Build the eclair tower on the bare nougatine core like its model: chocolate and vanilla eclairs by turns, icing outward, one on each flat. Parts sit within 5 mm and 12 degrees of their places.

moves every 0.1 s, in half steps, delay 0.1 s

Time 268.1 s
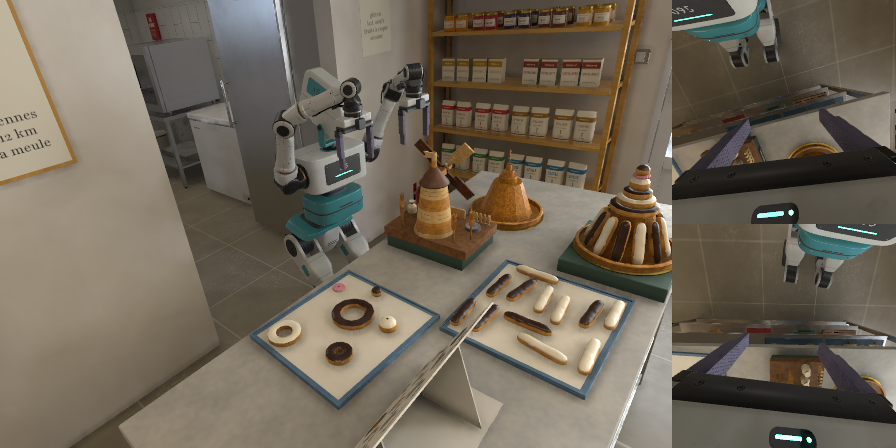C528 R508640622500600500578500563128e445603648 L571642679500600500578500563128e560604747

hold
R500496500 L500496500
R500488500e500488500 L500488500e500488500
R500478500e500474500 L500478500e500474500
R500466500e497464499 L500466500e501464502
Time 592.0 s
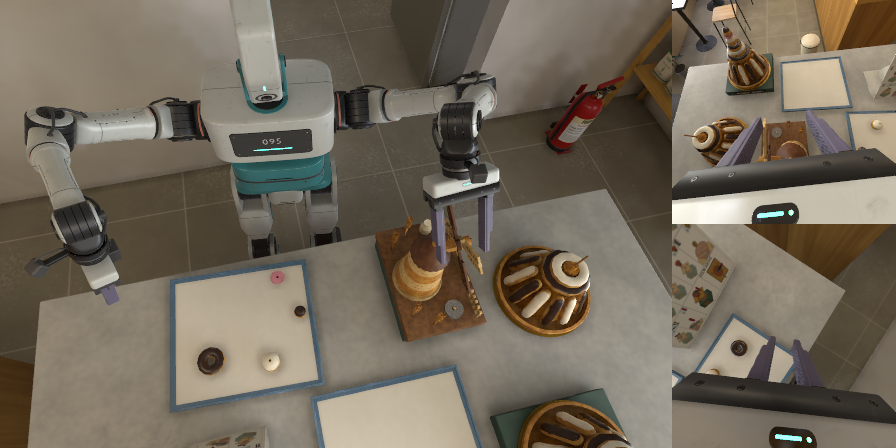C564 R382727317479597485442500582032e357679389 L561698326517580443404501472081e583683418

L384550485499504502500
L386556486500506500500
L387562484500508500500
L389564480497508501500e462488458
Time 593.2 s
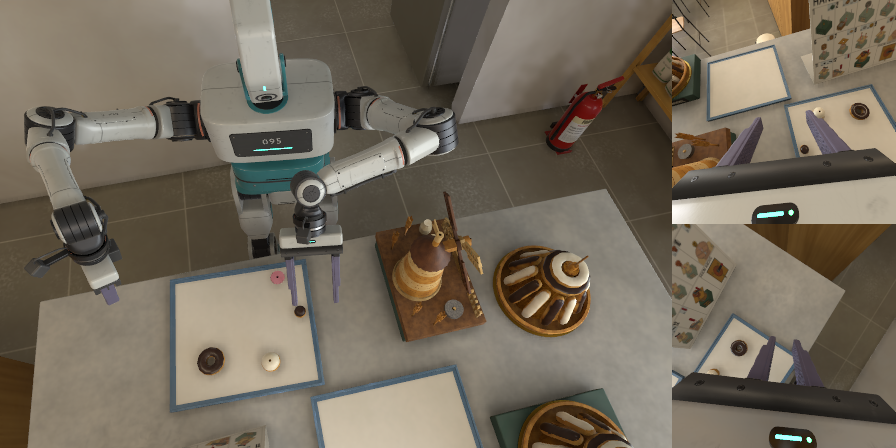C564 R382727317479597485442500582032e357679389 L488740314502578437400501497081e553682386

L395570470495526501500
L393570469495526501500
L396572468495528501500e436542459
L396572468495528501500
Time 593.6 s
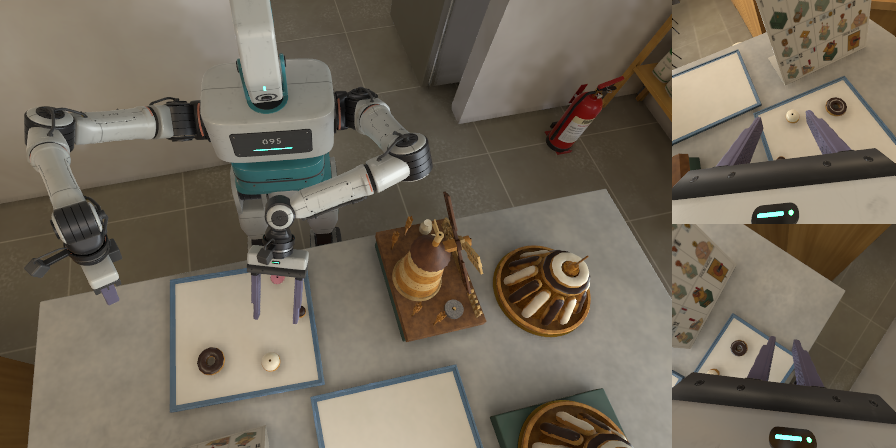C564 R382727317479597485442500582032e357679389 L464755307490575435401500516081e539691376

L397572467495528501500
L398574465495528501500
L401576464494530503500
L405574464494528503500e436566482
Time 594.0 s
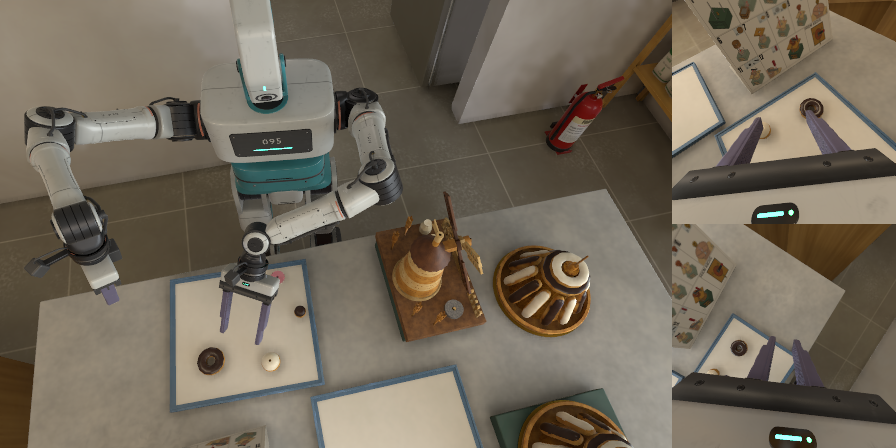C564 R382727317479597485442500582032e357679389 L441772301475573437407500536081e524705369

L422566467495524501500
L439556470495518501500
L461544475496510502500
L479532481497506501500
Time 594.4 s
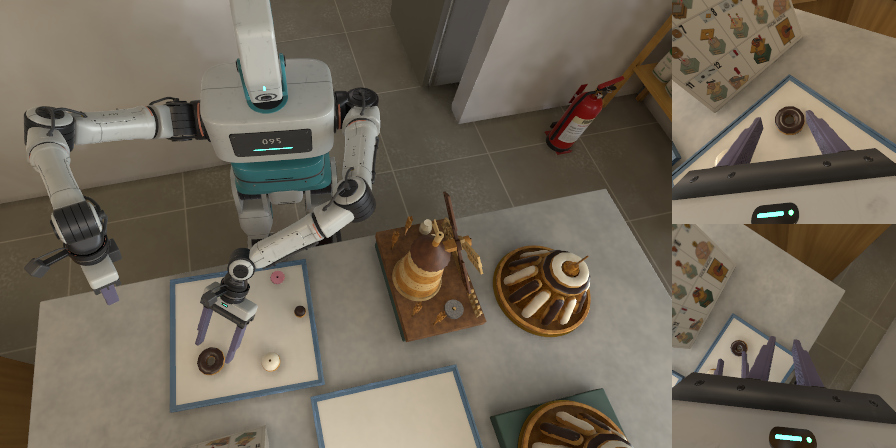C564 R382727317479597485442500582032e357679389 L425786295464571440414500551081e512717368

L494516487
hold
hold
hold
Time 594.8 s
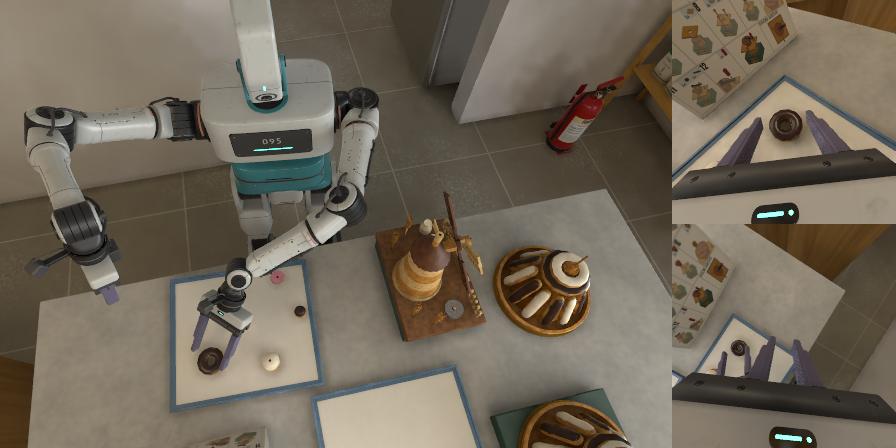C564 R382727317479597485442500582032e357679389 L423789293463571440415500552081e511719368

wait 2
L499502497500510500500
L498508496500516500500
L497518494502512501500
L495524493502504501496
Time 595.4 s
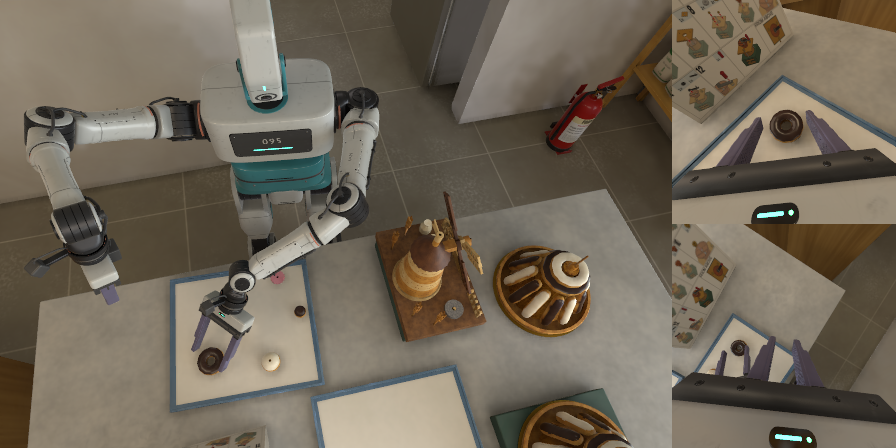C564 R382727317479597485442500582032e357679389 L423790292459571442419500558081e512721368

L494528494
L496526495
L498520496
L499510497
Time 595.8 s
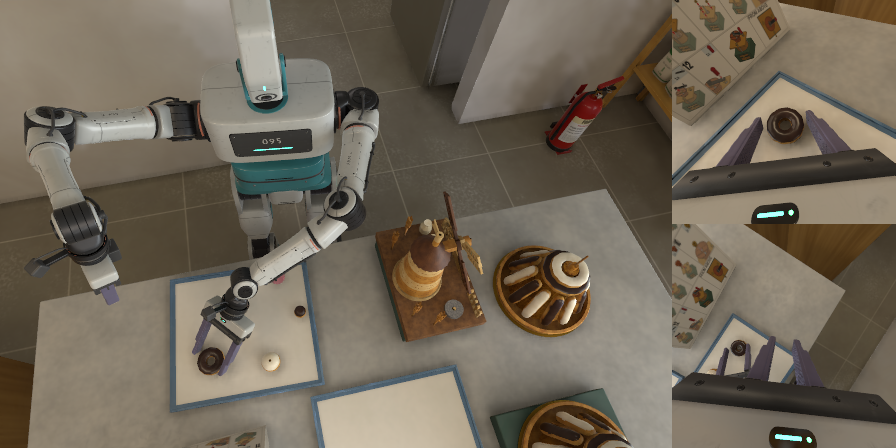C564 R382727317479597485442500582032e357679389 L422796291458571443419500559077e510725368

L500506500500500500496
L500504500
L500502500500500500496
hold
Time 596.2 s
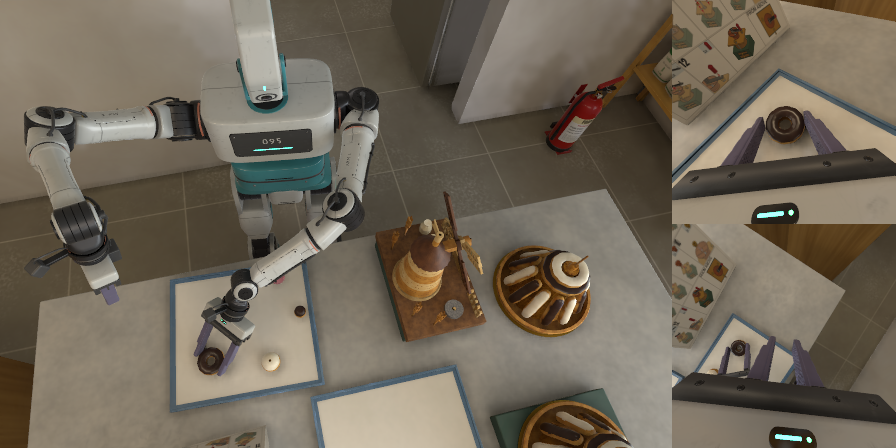C564 R382727317479597485442500582032e357679389 L422797291458571443419500559070e510726368

L501500498500500500496
hold
L500500500500500500496
L500496500
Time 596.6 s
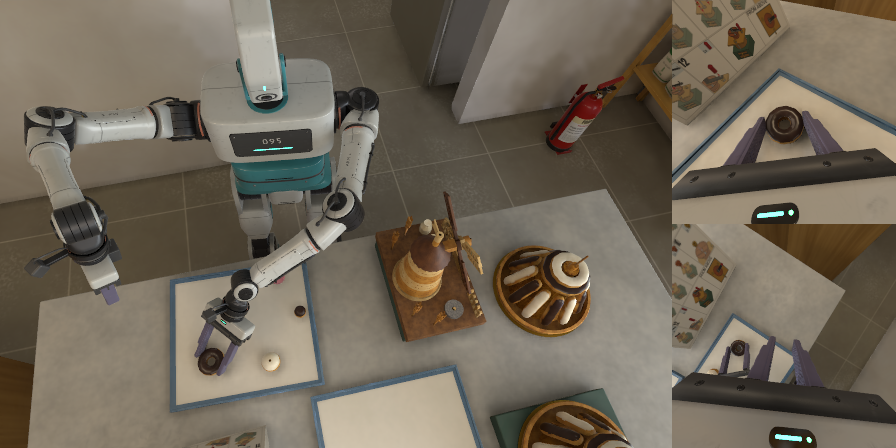C564 R382727317479597485442500582032e357679389 L422797291458571443419500559067e510726368

L499482502500500500496
L502462501
L514442503500496500496
L530430508500488500500e530438501
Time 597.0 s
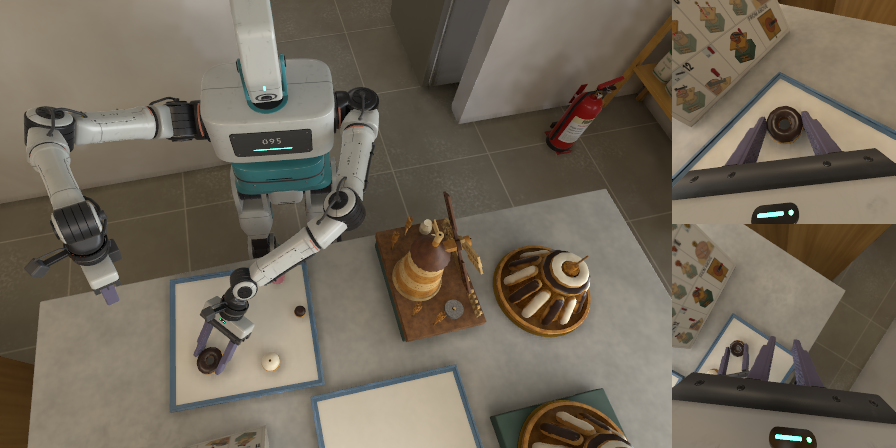C564 R382727317479597485442500582032e357679389 L422792291458571443419500559065e512721368

L557422517500478500496
L581418523500470500500
L596416525500464500496
L602420526500462500500
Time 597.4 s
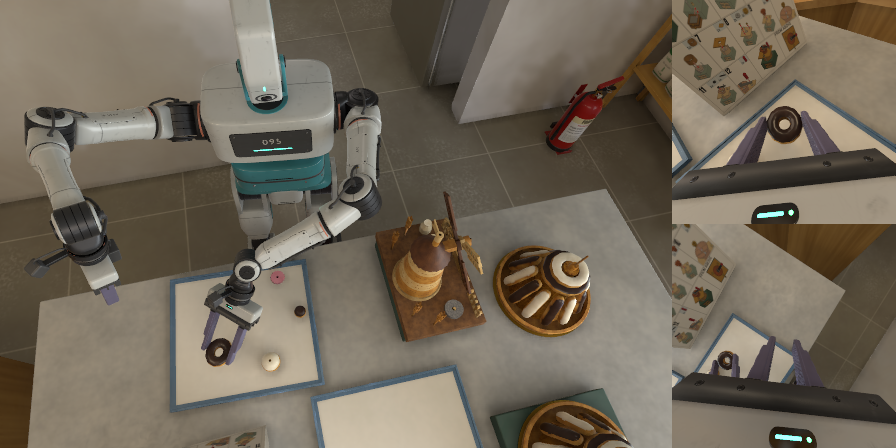C564 R382727317479597485442500582032e357680389 L436774295469570436410500543062e524704369

L604422527500462500506
L606424528501460498500e549434530
L608426529501460498500e545436535
L609426530501460498506
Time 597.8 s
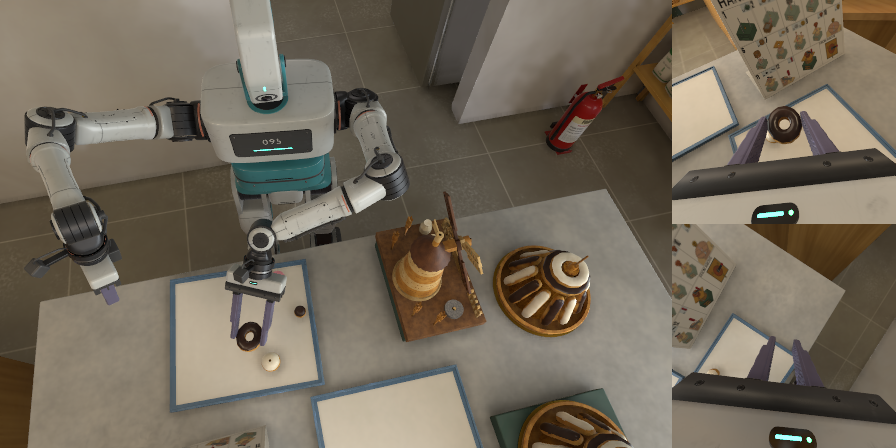C564 R382727317479597485442500582032e357679389 L459757301488570429401500516061e536690376

L609428530500460500500
L611430531500460500500
L611430531501462498500
L610430533501462498506e539458545
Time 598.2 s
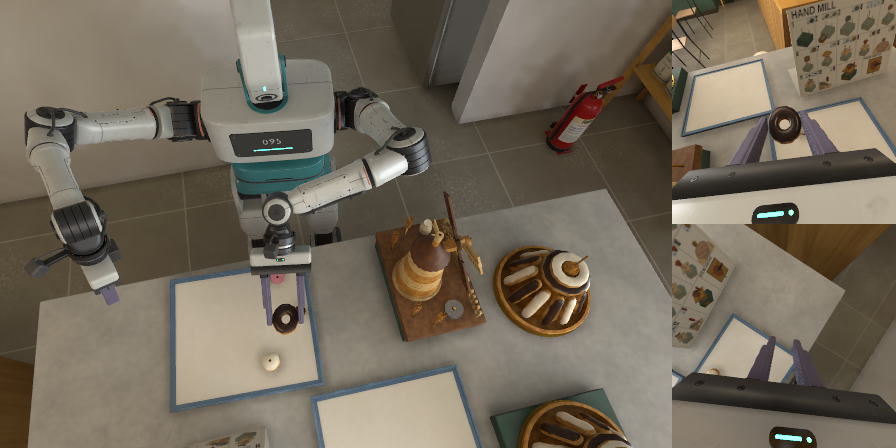C564 R382727317479597485442500582032e357679389 L483741307509569428401499487060e547681384

L612432534501462498500
L615432533499462497500
L615434533499462497500
L615434533501464498500
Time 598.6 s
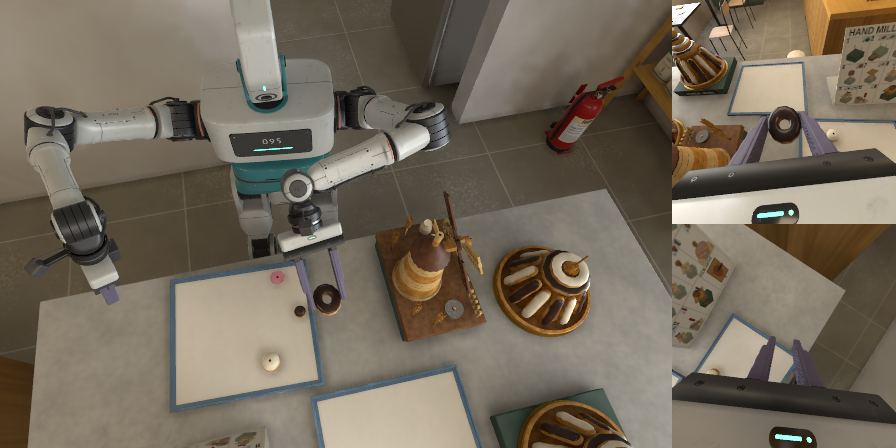C564 R382727317479597485442500582032e357679389 L507726314528568433408499460059e556675394

L615436533500464500500e538482547
L615438533500466500500e535484548
L616442534499468497500e534490545
L618444535499468497500
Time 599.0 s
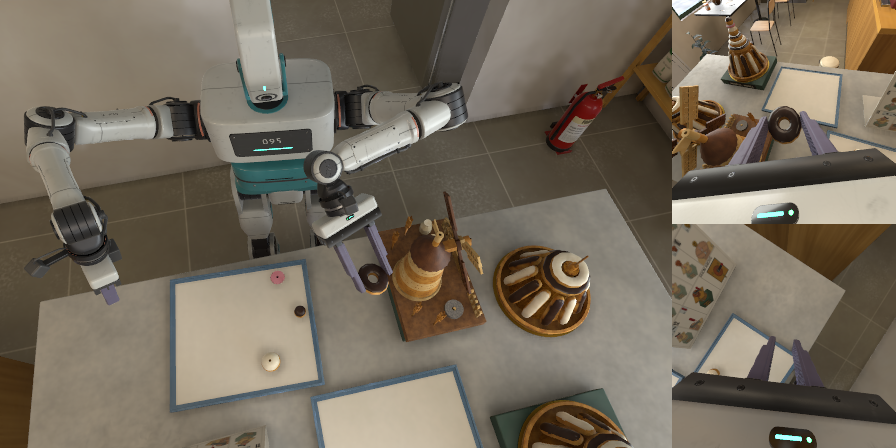C564 R382727317479597485442500582032e357679389 L532712322544569442421499439059e565672405

L619448533499470497500
L620452532501472498500
L620458532501474498500
L623464531499476497500e535510540
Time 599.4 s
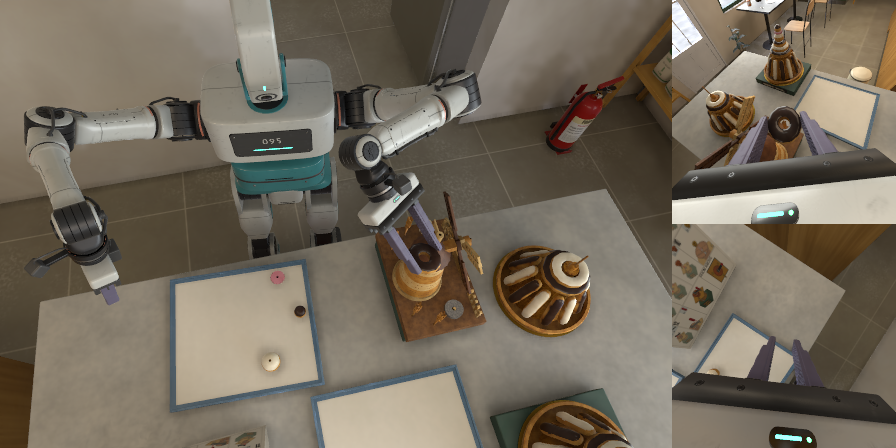C564 R382727317479597485442500582032e357679389 L558701329556568453436500423059e573674413

L626474530499478497500e536516541
L625484527498482499500e538524538
L626498526500484500500e540530534
L625508523500486500500e541536533
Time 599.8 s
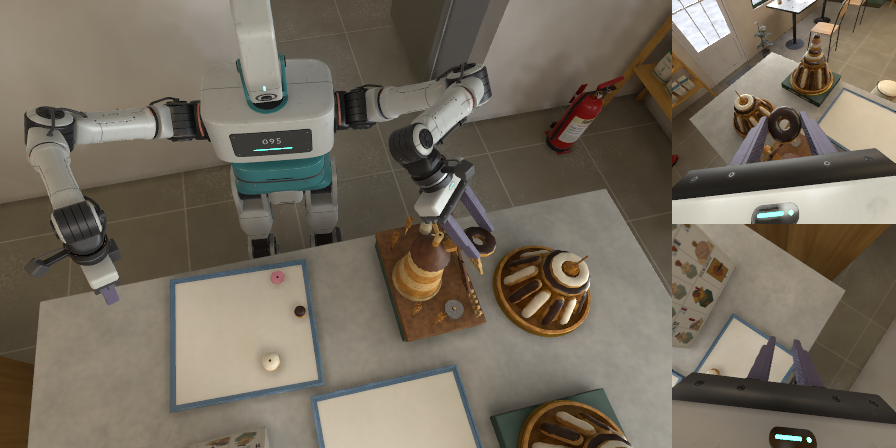C564 R382727317479597485442500582032e357679389 L585697335563568462448500414059e581679421

L623524519500490500500e541544533
L622538517500494500500e539548532
L617548514500496500500
L612556513500498500500e537564524
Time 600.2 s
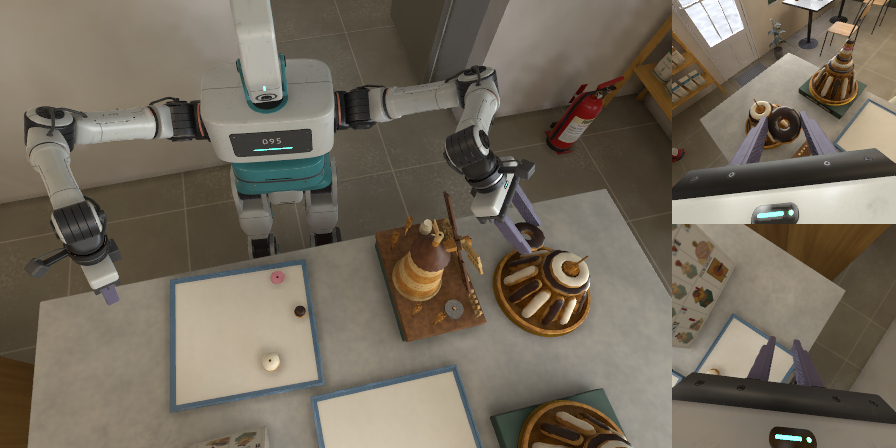C564 R382727317479597485442500582032e357679389 L612703339565569467454500411059e590689428

L609566511502500501500
L605570509
L601570509502502501500
L595568511501504503500
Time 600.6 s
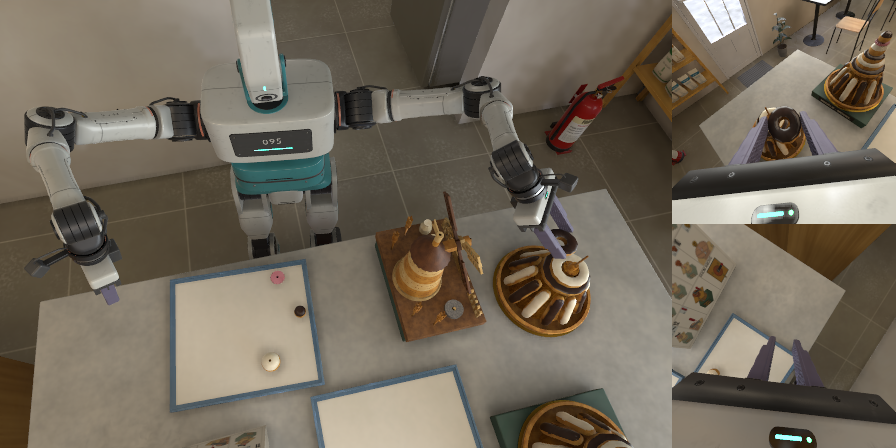C564 R382727317479597485442500582032e357679389 L636718341564570468455500411059e596702433

L582558510
L565544507500502500500
L545528505
L530516503
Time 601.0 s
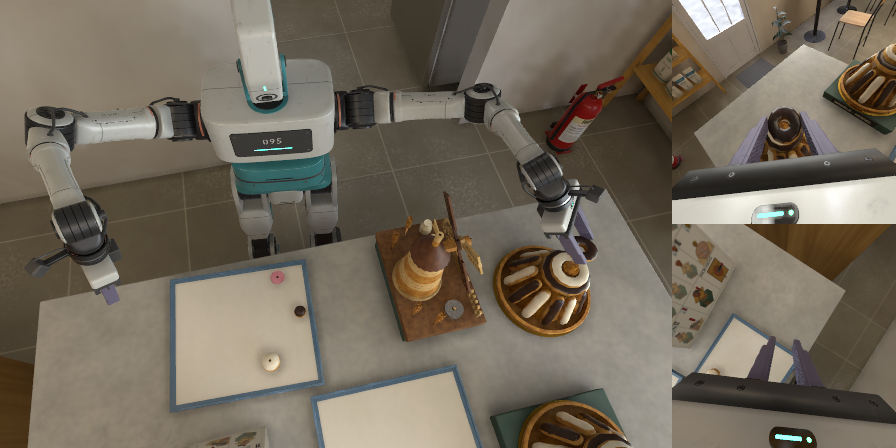C564 R382727317479597485442500582032e357679389 L653729343562571467453500412059e598708435

L515506502
L503502502
hold
hold
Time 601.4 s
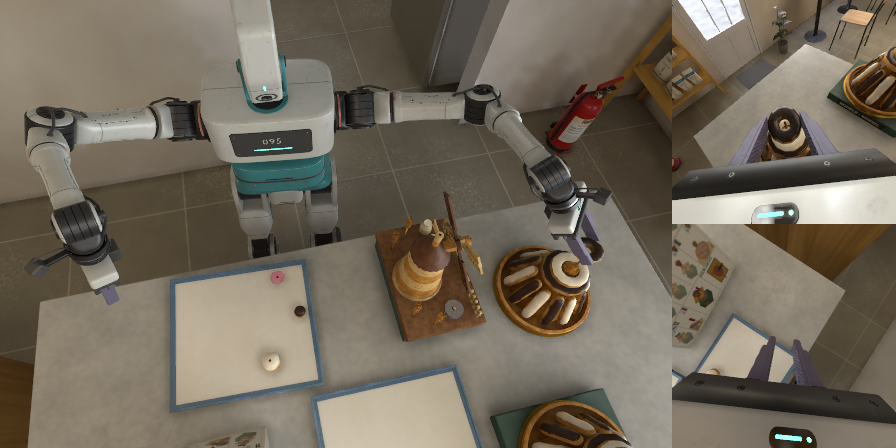C564 R382727317479597485442500582032e357679389 L656731344562571467453500412059e598708435

hold
L509506496
L517516491
L515544490
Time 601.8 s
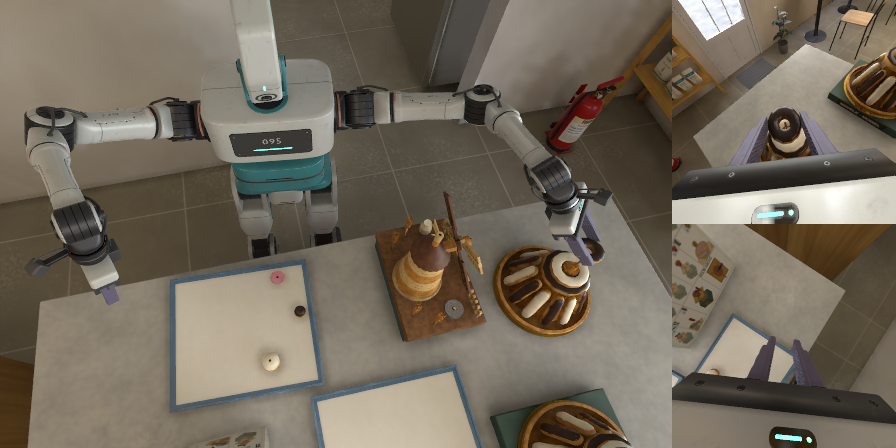C564 R382727317479597485442500582032e357679389 L658733343562571467453500412059e598708435

L510568494
L505570499
L503556499
L500538500
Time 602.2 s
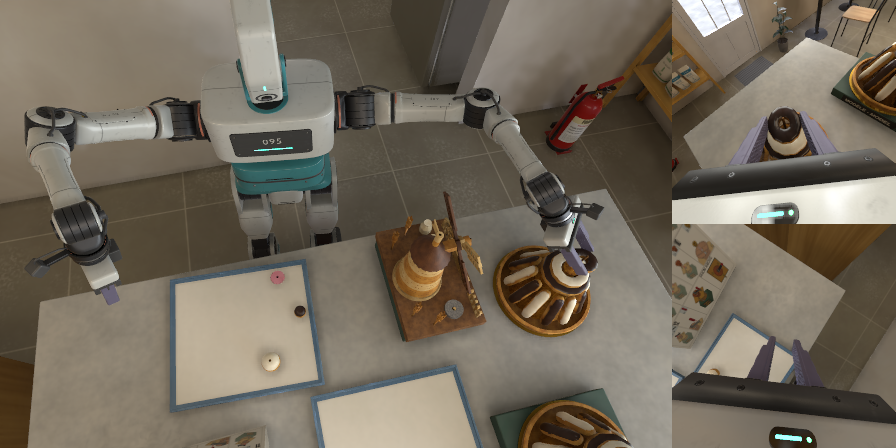C564 R382727317479597485442500582032e357679389 L659746342562571467453500412059e599713436

L498528499
L498524499
L500522500
L500516500
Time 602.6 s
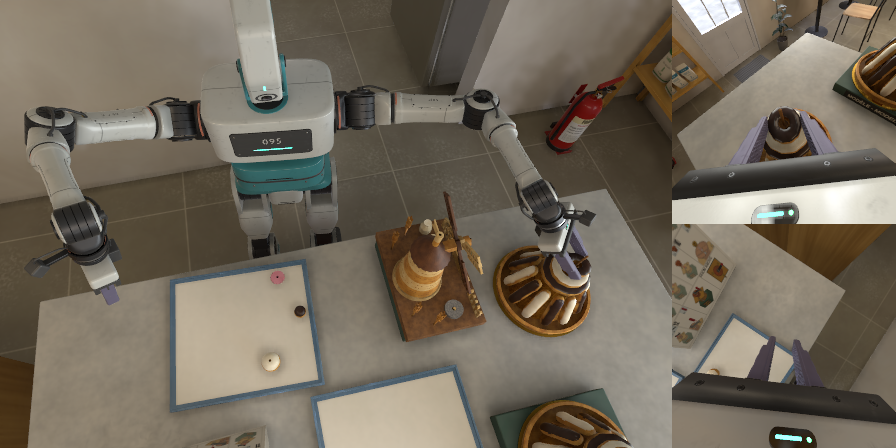C564 R382727317479597485442500582032e357679389 L659752342562571467453500412059e599715437

L500510500
L500506500
L500504500500502500506
hold
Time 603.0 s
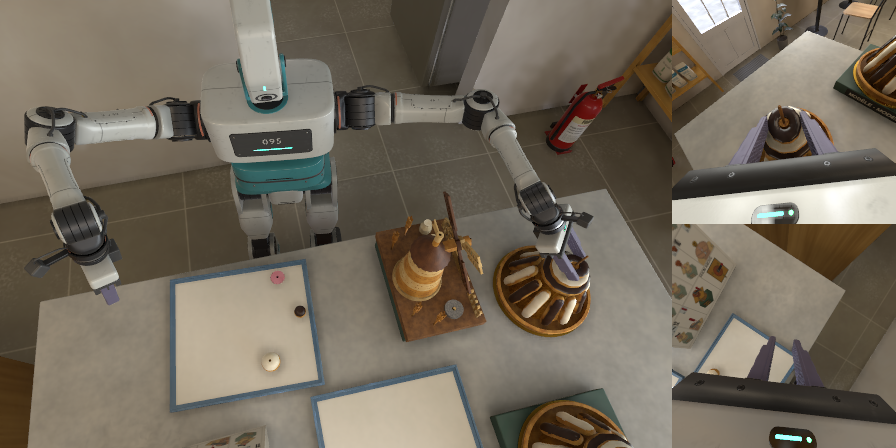C564 R382727317479597485442500582032e357679389 L659754342562571466452500412059e599715437

hold
hold
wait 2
L500498500500498500520
hold
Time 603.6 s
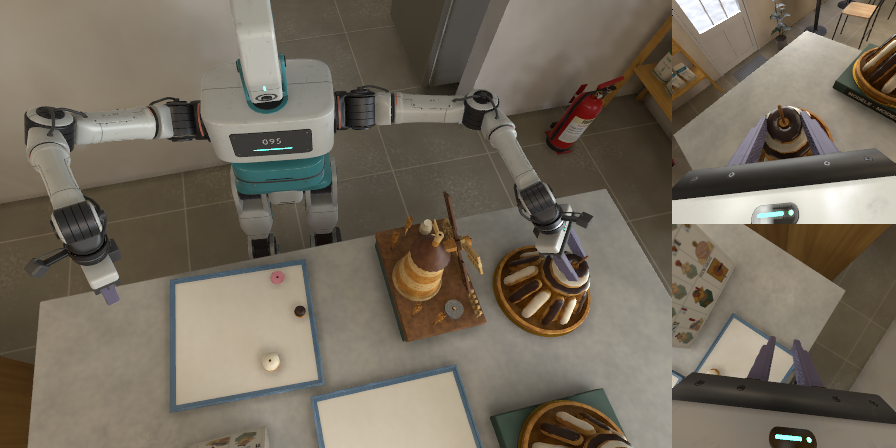C564 R382727317479597485442500582032e357679389 L659753342562571466452500412063e599715437

L500500500500500500500
hold
hold
hold
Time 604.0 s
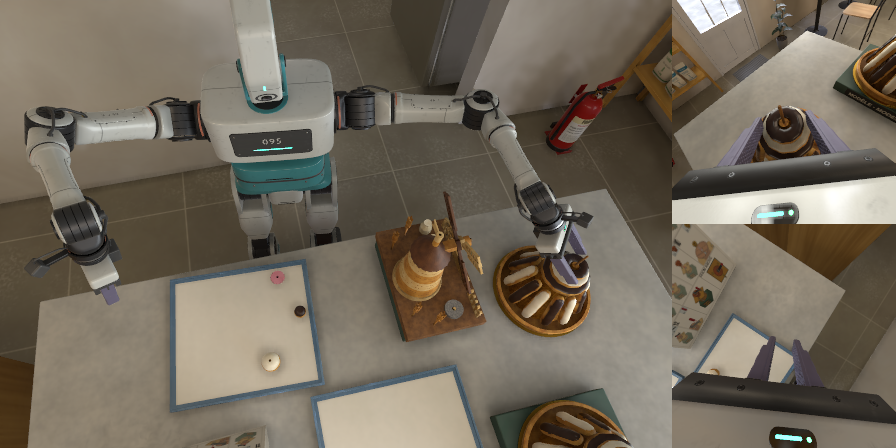C564 R382727317479597485442500582032e357679389 L659753342562571466452500412079e599715437

hold
L487486506
L474472513
L462454518
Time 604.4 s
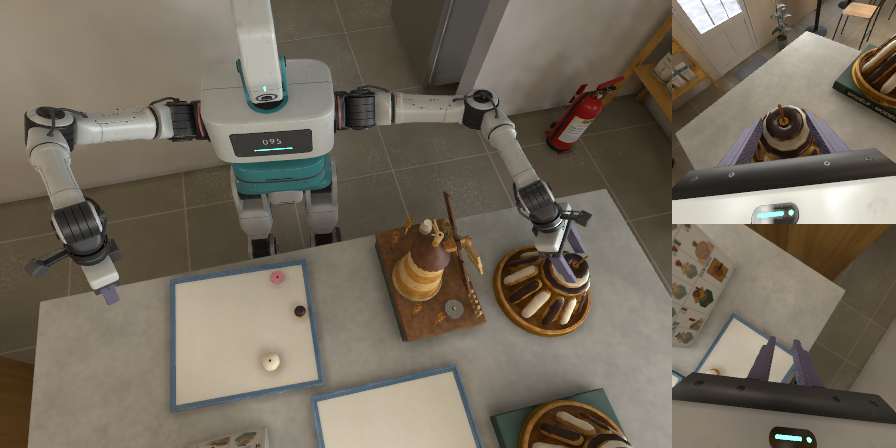C564 R382727317479597485442500582032e357679389 L656751343562571466452500412079e600716439

L451440513500502500483
L441424487501510503500
L436412454502518504500
L434410435502522504500
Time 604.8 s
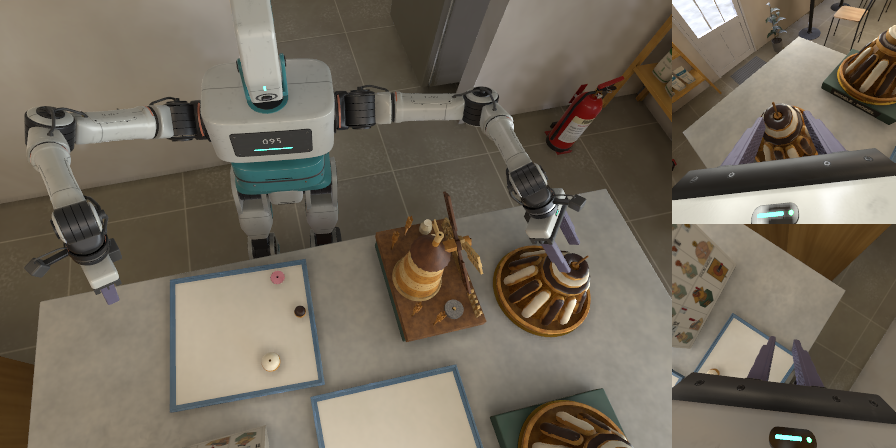C564 R382727317479597485442500582032e357679389 L644735341559572462446500416062e599712437

L430416425504524505500
L426420423504524505500
L422426423502522504500
L415434424501520503500e460442440
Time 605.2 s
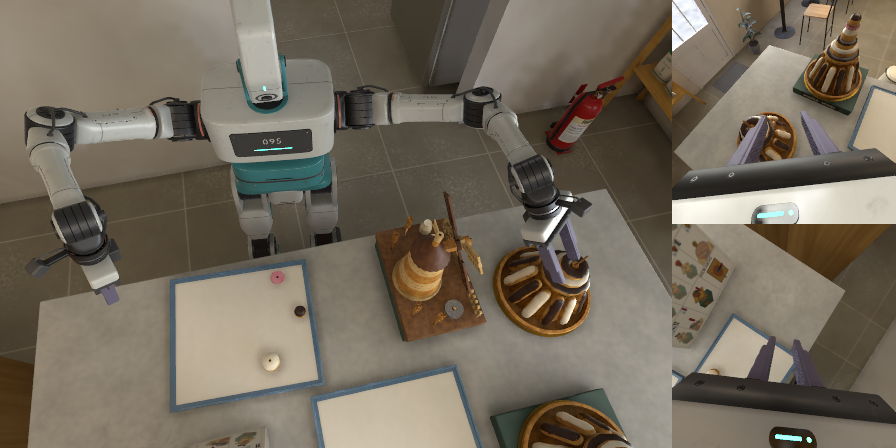C564 R382727317479597485442500582032e357679389 L628717324549575455432500426062e593699423

L408442427502520501500e457446443
L400450434502518501500e455454446
L392464439502516501500
L386476446500512500500
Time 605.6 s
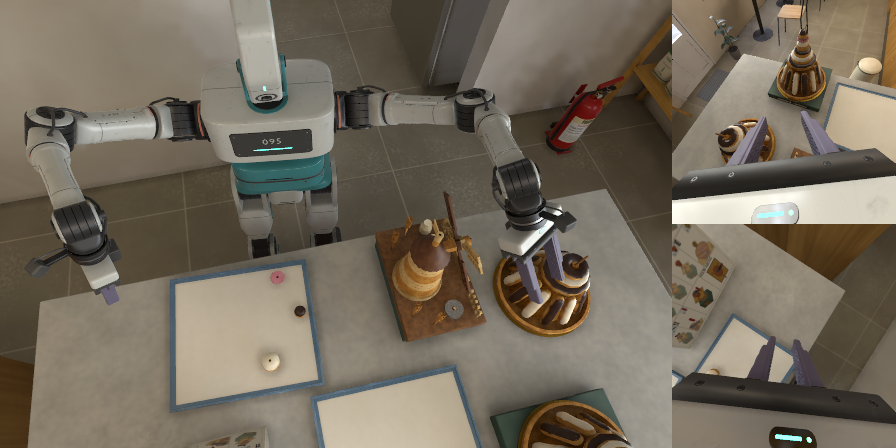C564 R382727317479597485442500582032e357679389 L606706310542576450423500436062e583688411

L379488454499510502500
L376502464499508502500
L374512470500508500500
L376522475500508500500
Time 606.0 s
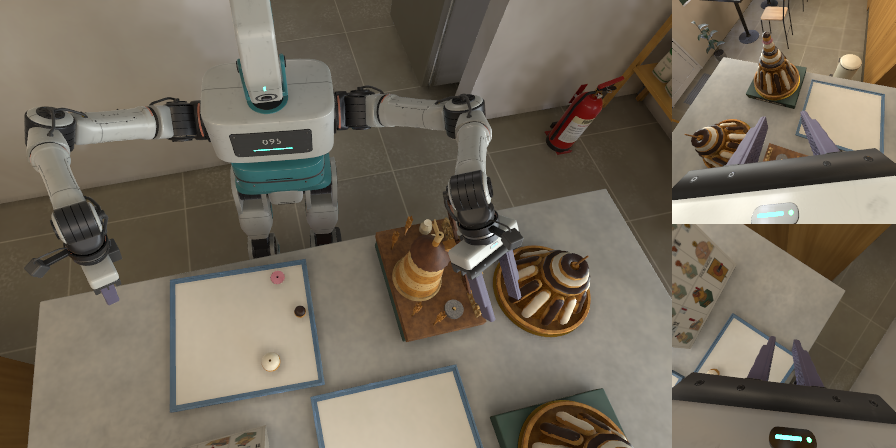C564 R382727317479597485442500582032e357679389 L579706301538576447419500441062e575684403

L376530480502508501500e464486470
L378538483502508501500
L379542486501508503500
L380550489501508503500
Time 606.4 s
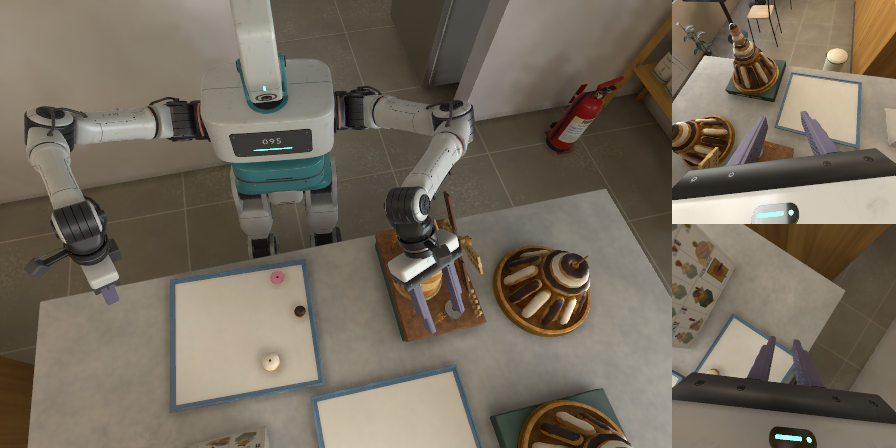C564 R382727317479597485442500582032e357679389 L552714298535576446416500446062e567683396

L383556491502510501500
L384562494502512501500
L386564495502512501500e459506467
L389568497502514501500e457508466
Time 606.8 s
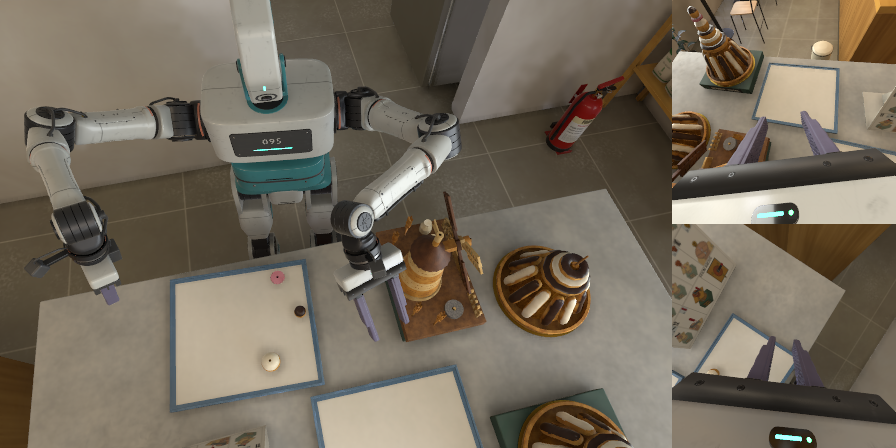C564 R382727317479597485442500582032e357679389 L527727296530577444412500453062e558684388

L391572498503516502500e457514466
L393576499502516504500
L394578500502516504500
L397580499503518502500
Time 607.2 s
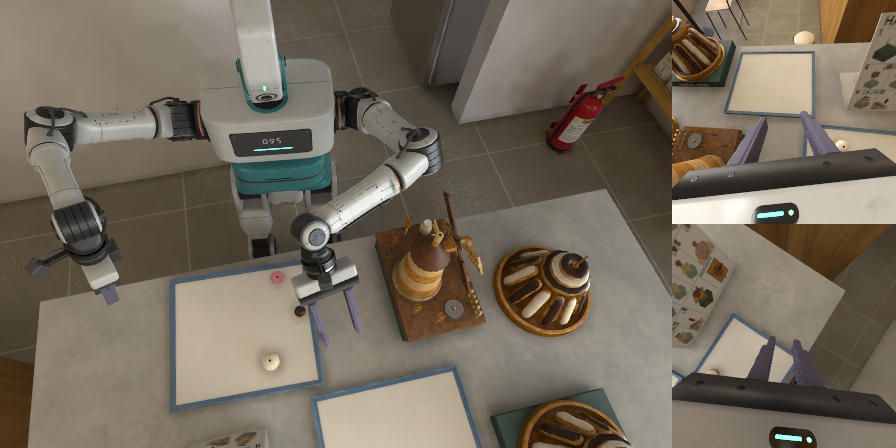C564 R382727317479597485442500582032e357679389 L503743296523579443407500463062e548688380

L398582497503520502500
L400586498503520502500
L403588497503518502500
L405590497503518502500
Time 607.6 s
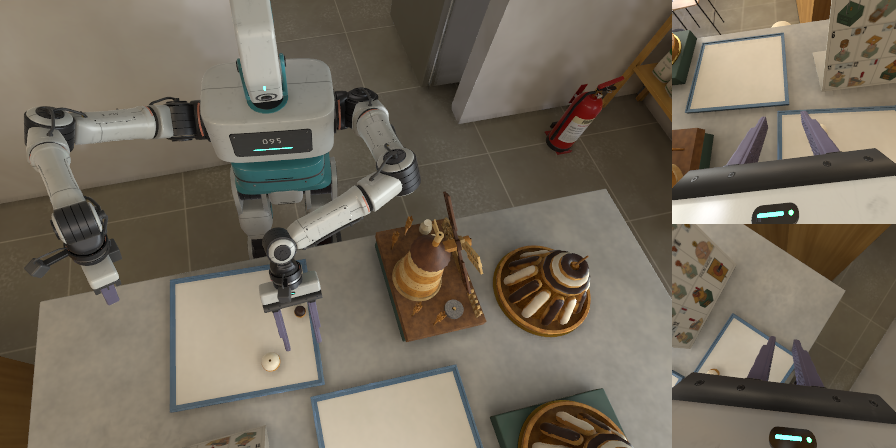C564 R382727317479597485442500582032e357679389 L481762296514581442403500477062e535697373

L412590493502520501500
L429584492502516501500e450546483
L448572491502512501500e459540488
L467552488502508501500e472530493
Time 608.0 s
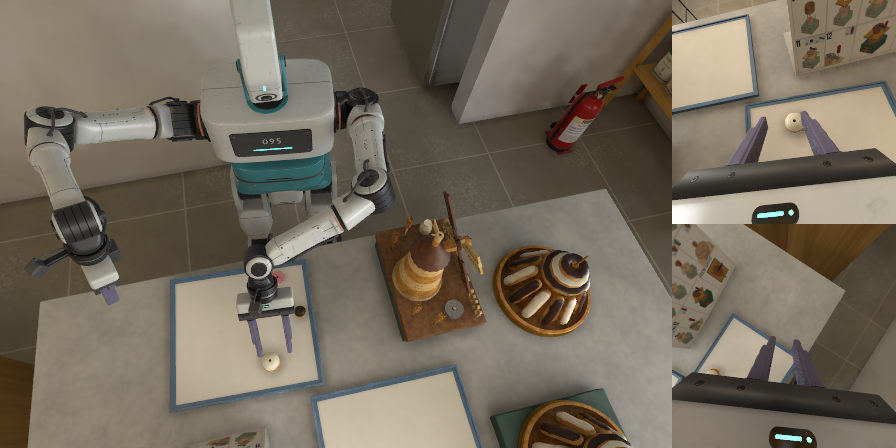C564 R382727317479597485442500582032e357679389 L465780294507582443401500488062e524707369

L485538487500506500500e484524496
L493520492
hold
hold
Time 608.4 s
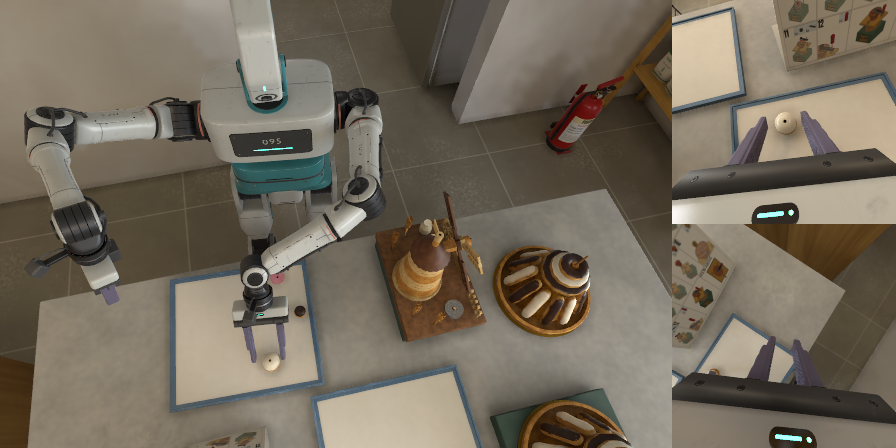C564 R382727317479597485442500582032e357679389 L463785293506582443400500491062e521711368

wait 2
L502522497
L503540495
L502540497
L500526496499500502496
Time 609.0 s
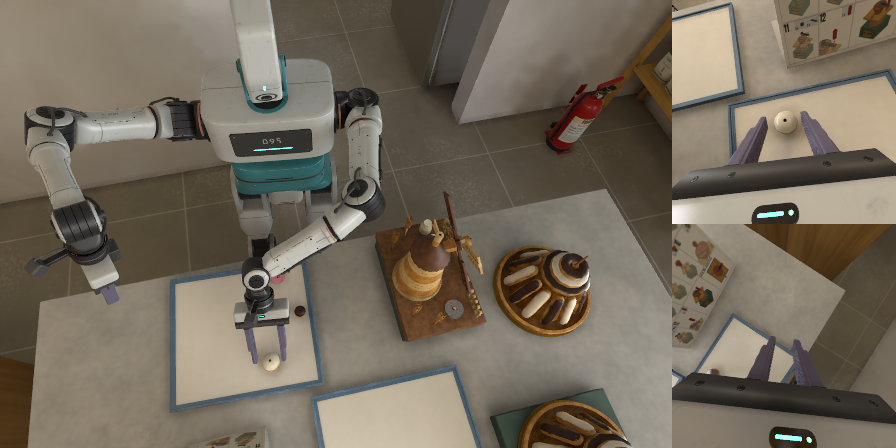C564 R382727317479597485442500582032e357679389 L463791292506582443400501490062e521714368

L500522496
L501524494500500500500
L500520496
L499512497500500500496
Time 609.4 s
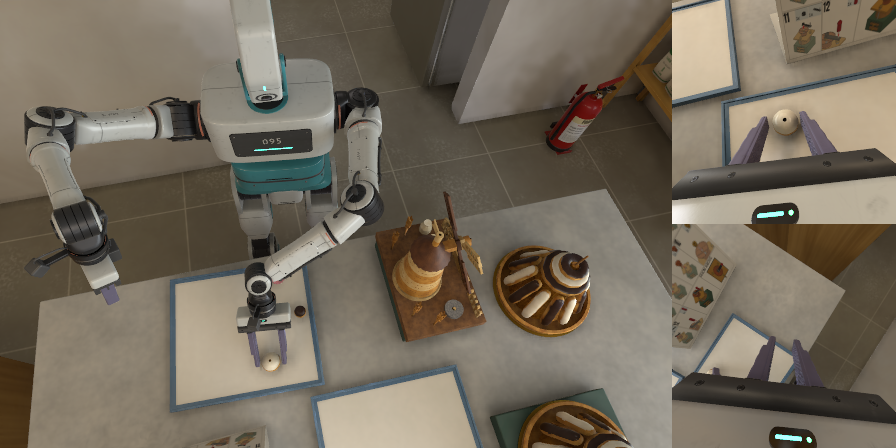C564 R382727317479597485442500582032e357679389 L463796291506582443400500490058e520717367

L500506500
L500504500500500500496
hold
L500500500500500500496
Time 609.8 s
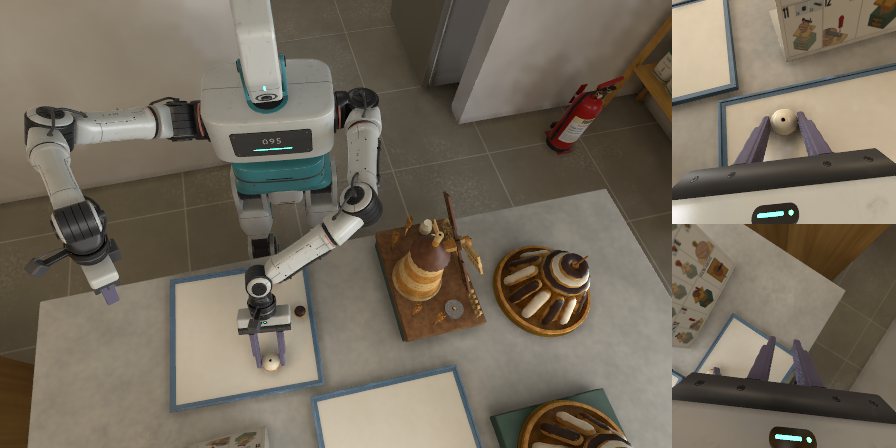C564 R382727317479597485442500582032e357679389 L463797290505582443400500490050e520718367

hold
L500500500
L500496500500500500496
L500482500
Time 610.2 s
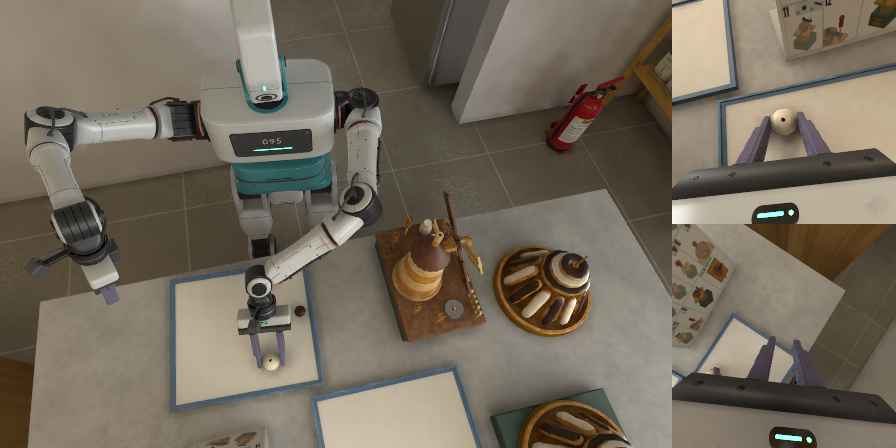C564 R382727317479597485442500582032e357679389 L463797291505582443400500490048e520718367

L502462501
L509440505502498501496
L521422507502494501500
L544410516504488500500
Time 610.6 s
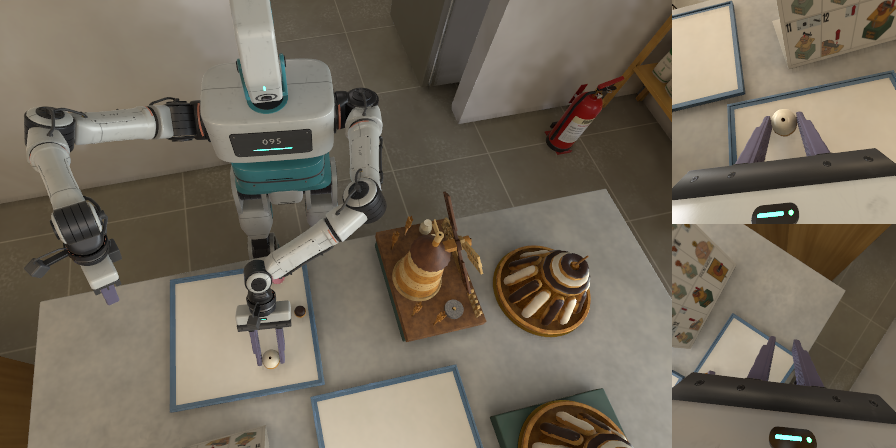C564 R382727317479597485442500582032e357679389 L465785291506582443401499488046e523711368

L565402523507484499500
L578400528509482500500
L583404529509482500500e558438528
L586406531509482500500
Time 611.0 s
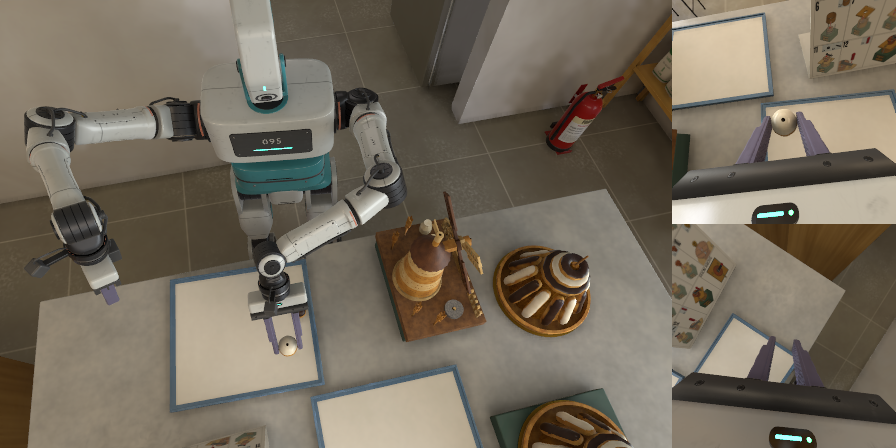C564 R382727317479597485442500582032e357679389 L481764297512585449403500476046e535698372

L589408530509482500500
L592410529510482503500
L592412529510482503500
L593414527510484503500
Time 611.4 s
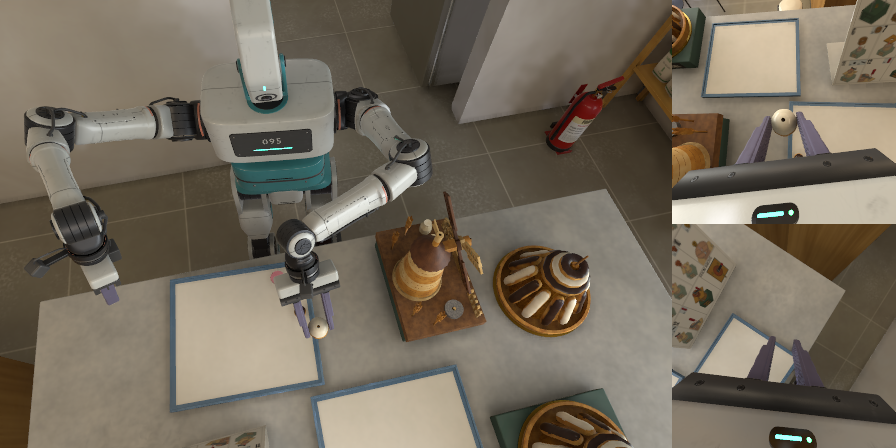C564 R382727317479597485442500582032e357679389 L500744303516588456407499464046e548689380

L595416527510486503500
L598418526510486503500
L598422526510488503500
L599424524510490503500
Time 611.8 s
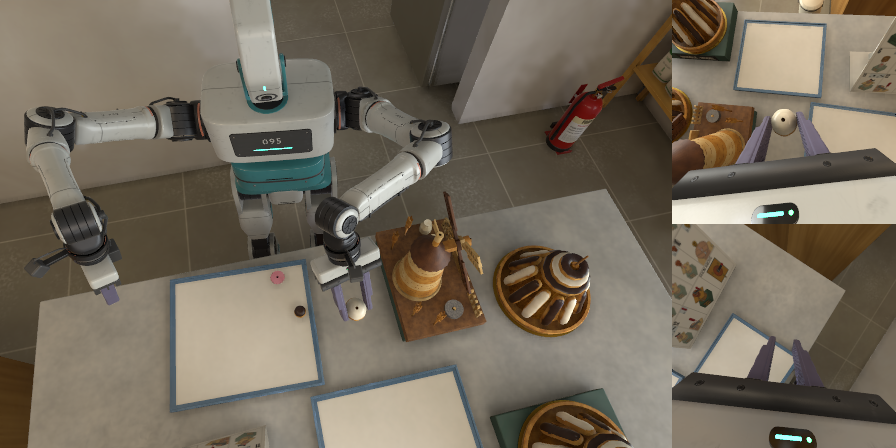C564 R382727317479597485442500582032e357679389 L522726309517592464411499455046e558684388

L602426523510490503500
L603430524510492503500
L606434524508494502500
L608438525507494504500
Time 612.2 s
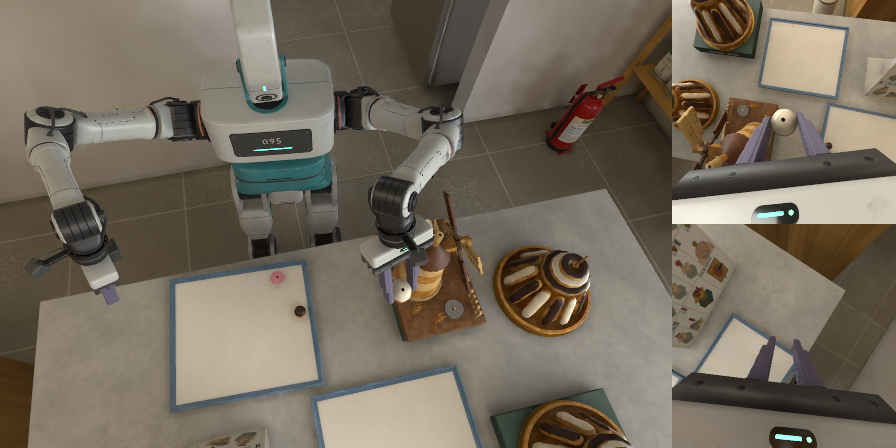C564 R382727317479597485442500582032e357679389 L544710314516595471413500450046e563681394

L611442527507496504500
L613450528506496501500
L617460530504498500500
L620470532
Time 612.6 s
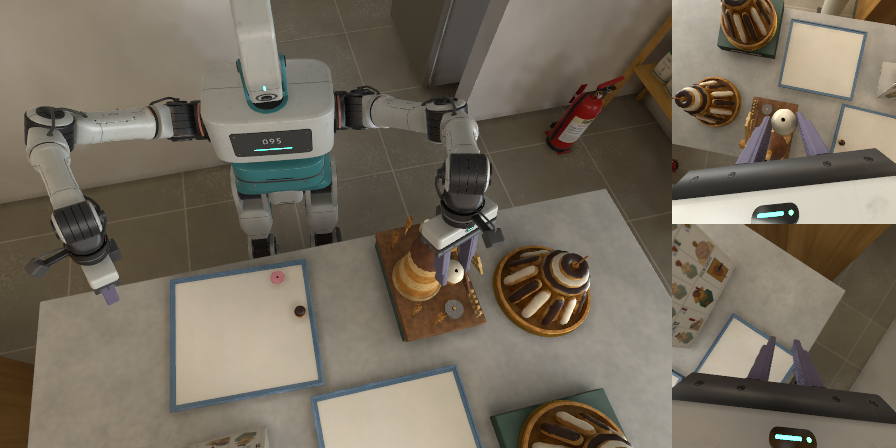C564 R382727317479597485442500582032e357679389 L569699320514596476414499448046e564678397

L623480535
L621496542498498496500
L619510545494498494500
L616526548491500492500e574528568
